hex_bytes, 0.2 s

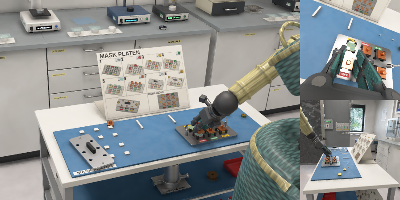R 254 887 1511, -28 76 58, 90 0 44, 29. Camera 963, 3 46 89, 100 -6 0

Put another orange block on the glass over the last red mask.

7E57FF82C800800800D16
